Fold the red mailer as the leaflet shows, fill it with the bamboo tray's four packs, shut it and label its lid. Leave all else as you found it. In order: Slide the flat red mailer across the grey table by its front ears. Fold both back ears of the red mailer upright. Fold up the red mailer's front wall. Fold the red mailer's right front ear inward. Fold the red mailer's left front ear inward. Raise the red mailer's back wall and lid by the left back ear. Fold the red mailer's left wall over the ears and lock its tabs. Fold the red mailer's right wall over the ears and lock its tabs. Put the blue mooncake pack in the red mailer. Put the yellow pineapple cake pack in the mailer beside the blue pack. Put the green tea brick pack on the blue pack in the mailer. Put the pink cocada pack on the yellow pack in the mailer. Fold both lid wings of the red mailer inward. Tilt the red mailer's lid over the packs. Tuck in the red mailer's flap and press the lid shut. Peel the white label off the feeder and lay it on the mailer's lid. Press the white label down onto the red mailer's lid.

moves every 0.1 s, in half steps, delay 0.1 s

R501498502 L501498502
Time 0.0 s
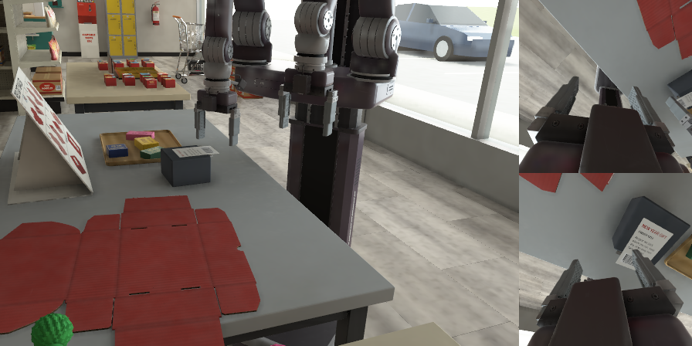C520 R477588547500600501413500549094e482463563 L530566499500600500413500549094e554452532

B500502498
B499508494
B499516487
B499524480
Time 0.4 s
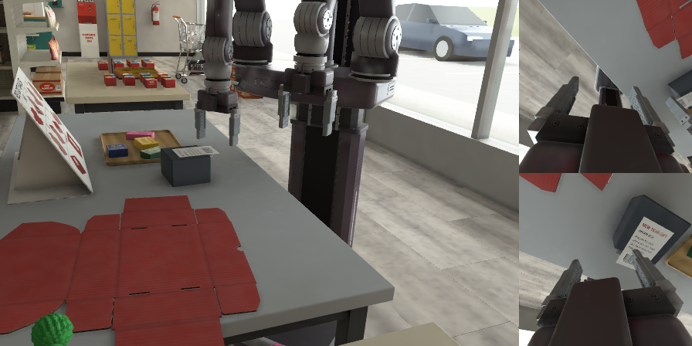C520 R478588547501600501414500551094e484463562 L530566499501600500414500551094e555452530

B498531474
B498539468
B498545462
B498552457
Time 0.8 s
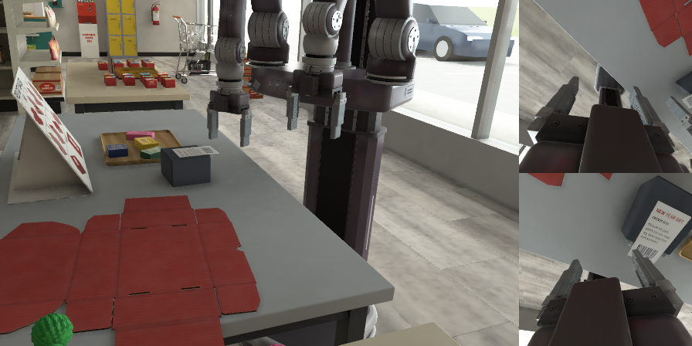C520 R488588546501600501419500559094e494463561 L535566493500600500419500559094e563452522

B497557453
B497562449
B498566445
B498569442
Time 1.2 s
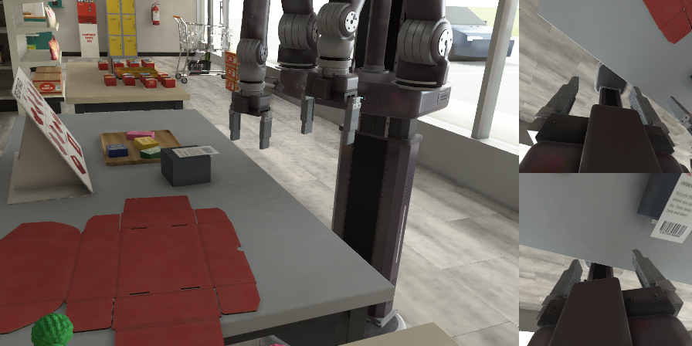C520 R503588542501600501429500570094e511463556 L542566483500600500428500570094e573453508

B498571440
B498573439
B498574439
B498574439
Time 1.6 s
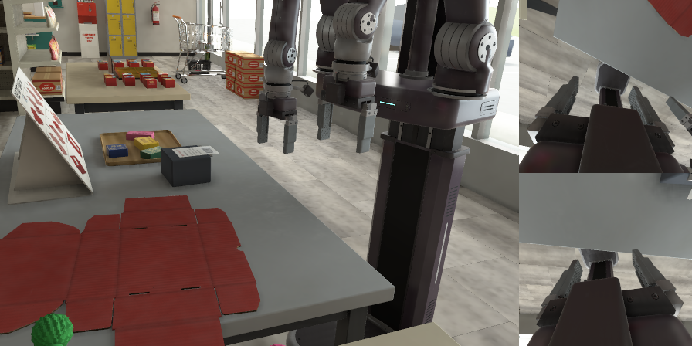C520 R520588535501600501442500582094e531463548 L548566470500600500442500582094e583452489

B498572440
B498569442
B498566445
B498563448
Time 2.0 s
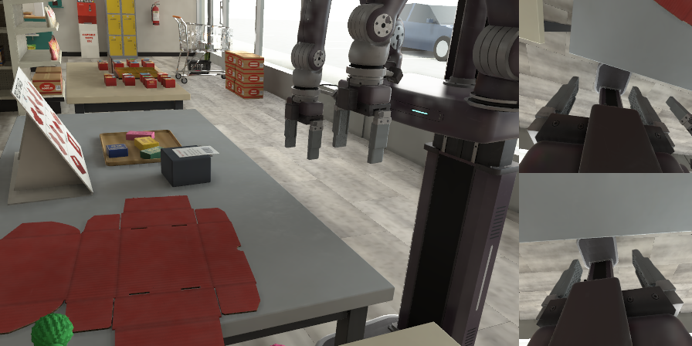C520 R535588526501600501457500590094e547463536 L551566456500600500457500590094e589452470

B498559451
B498553455
B498547461
B498541467
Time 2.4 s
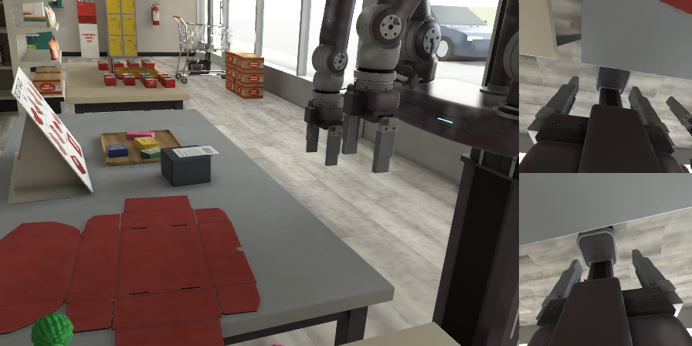C520 R545588516501600501469500595094e559463525 L552566445500600500469500595094e591452454

B498534472
B498526478
B499517485
B499510491
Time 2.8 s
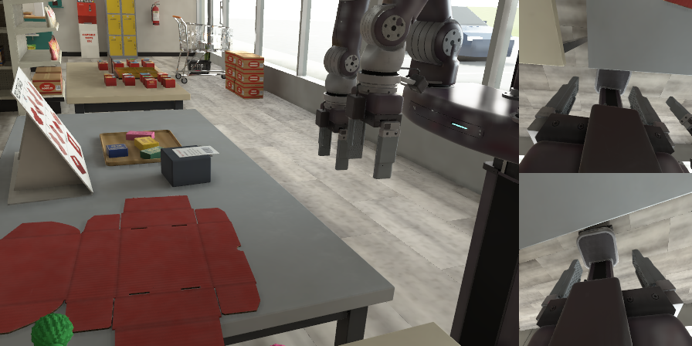C520 R550588511501600501476500597094e564463519 L552566440500600500476500597094e592452446

hold
hold
hold
hold
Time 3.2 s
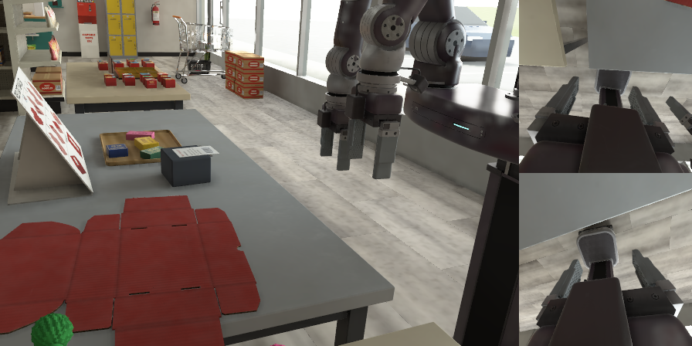C520 R550588511501600500477500597094e565463519 L552566440500600500476500597094e592452445

hold
hold
R502508500e500510500 L502508500e500510500
R502522500e500524500 L502522500e500524500
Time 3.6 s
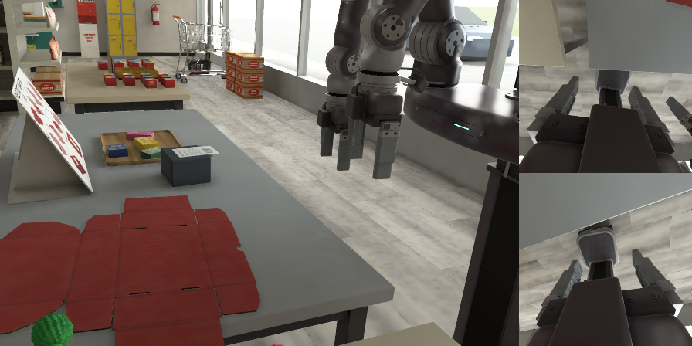C520 R550588511501600500476500597094e565463519 L552566440500600500476500597094e592452445

R502530500e500532500 L502530500e500532500
R502526500e502528500 L502526500e500528500
R502514500 L502514500e500516500
hold
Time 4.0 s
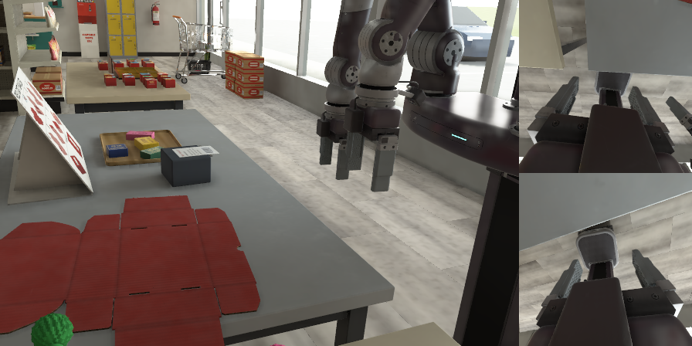C520 R550594511501600501476500597094e565469519 L552572440501600500476500597094e592459445

hold
hold
hold
E500507
E499528
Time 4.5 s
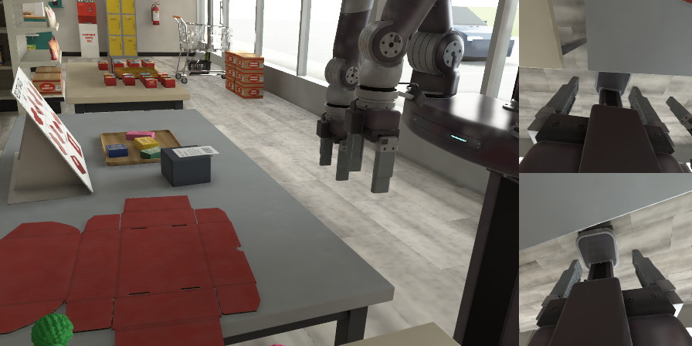C520 R550594511501600500476500597094e565469519 L552572440500600500476500597094e592459445

E498554
E498570
E498564
hold
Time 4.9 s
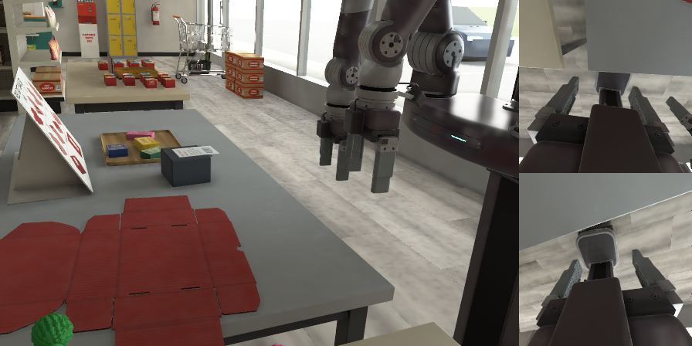C520 R550594511501600500476500597094e565469519 L552572440500600500476500597094e592459445

hold
hold
hold
hold
hold
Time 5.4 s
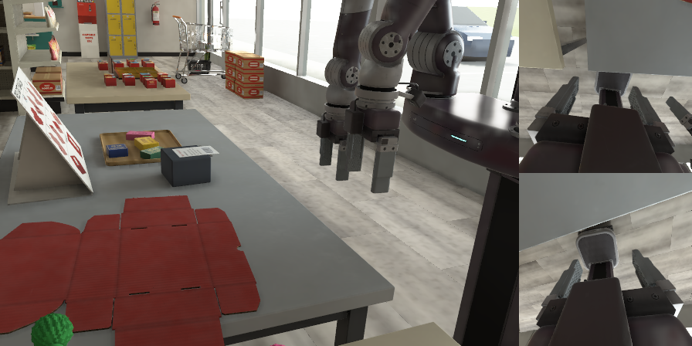C520 R550594511501600500476500597094e565469519 L552572440500600500476500597094e592459445

hold
R477504501500500502460 L484510488500500502460
R448510502499500504460 L465524473499500504460
R414516499499500506460 L445542456499500506460
R391520500498500508460 L429554444499500506460
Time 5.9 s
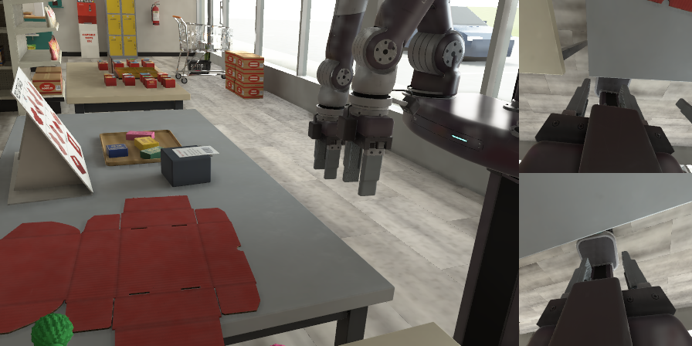C520 R540597511499600500476500597049e560472520 L545577435498600500476500597040e585463442

R381522500498500508460 L421558437498500508460
R381524500498500508479 L421558437498500510500
R383522500500500510500 L423558438496500509500
R380522502499500512500 L423558438496500509500
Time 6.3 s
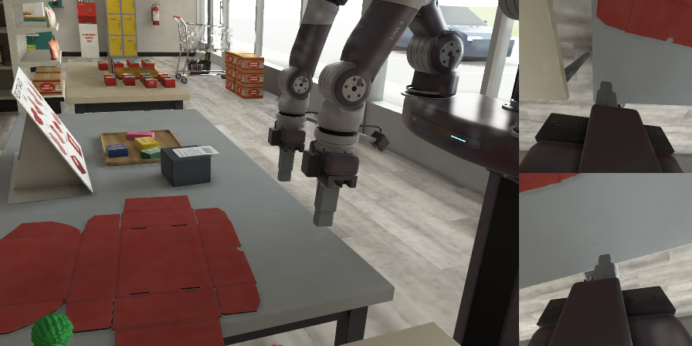C520 R515602511495600499476500597000e549482522 L528590422494600499476500597000e573478434

R380522502497500512500 L423558438498500510500
R379522499498500510500 L421558437498500510500
R379522499498500510500 L421558435496500509500
R385522501498500510500 L423554438495500511500
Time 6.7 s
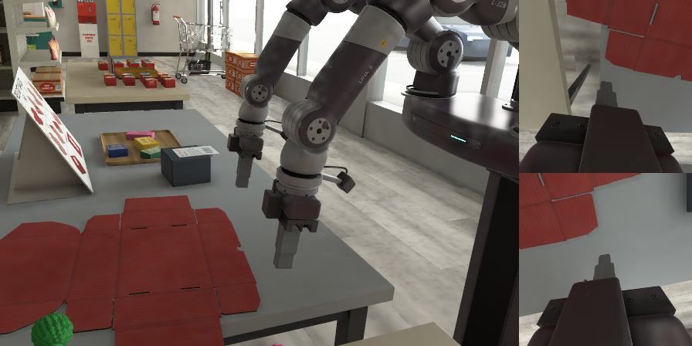C520 R489608511489599497476500597000e539496524 L511602409489599497476500597000e563496426

R407516502498500510500 L438544450498500510500
R434510500 L457532465498500508500
R465504500 L478516482
L493502494
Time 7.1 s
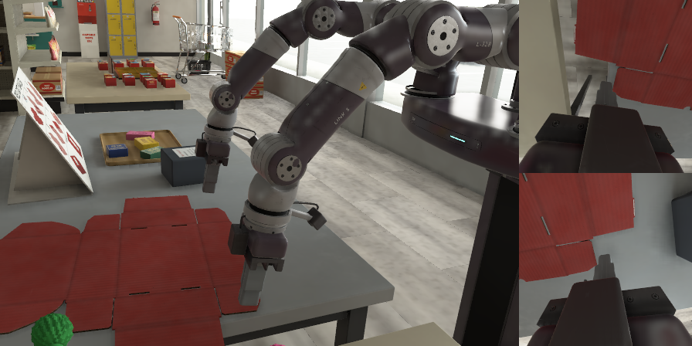C520 R474611511486599496476500597000e535508525 L501610401485599496476500597000e560509422

R500496500
hold
hold
hold
hold
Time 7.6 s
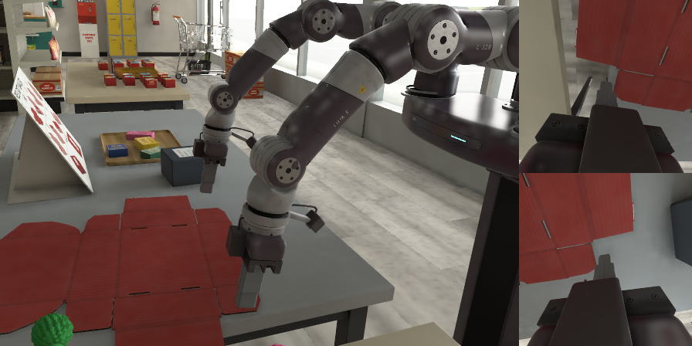C520 R474611511485599496476500597000e535508525 L501610400484599496476500597000e560509422

hold
hold
R504516493 L500516508
R504534484501502502500 L497536514
R504538484 L497538512
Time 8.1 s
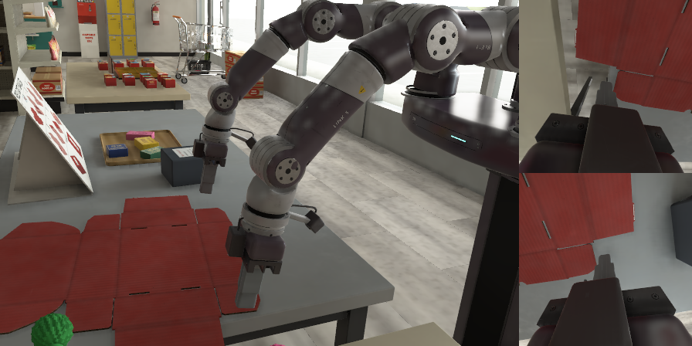C520 R474613509485599496476500597000e534511523 L500612402484599496476500597000e559513423

R501528488 L499526506500502500500
R501518494 L501516504
R504512501 L503512503500500500500
hold
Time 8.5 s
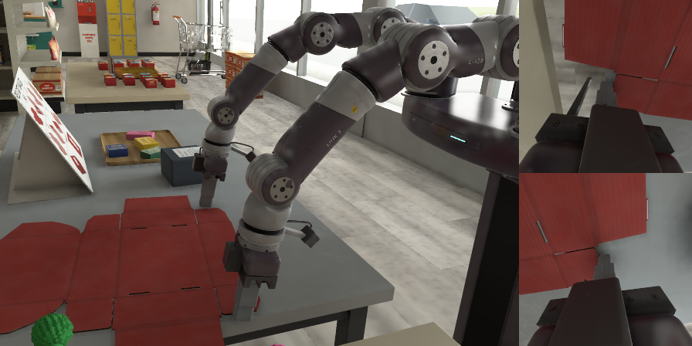C520 R474619507484599497477499597000e534515522 L500618402484599496477500597000e559516423

hold
R502504499 L503506505
R503502495 L502504509
R504502491 L501502513
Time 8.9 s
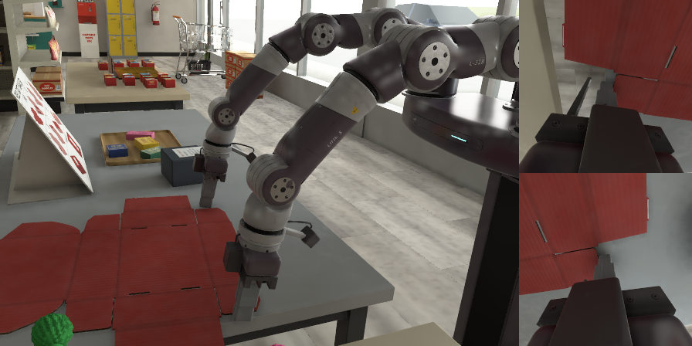C520 R474619507484599497477499597000e534516522 L500618402484599496477500597000e558517423

R504500491 L501500515
R504496493 L499494512
R507492496 L502490509
R520490503 L516490512
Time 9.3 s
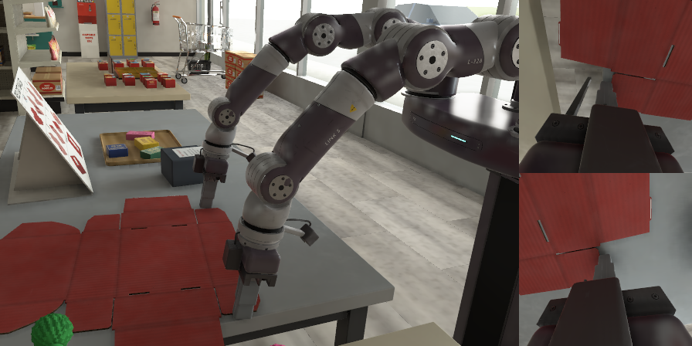C520 R474619506484599497477499597000e534515521 L499617404485599495477501597000e558515424

R535492509 L535494519
R556496516 L555496526
R571496521 L568496533
R578496525 L574496535
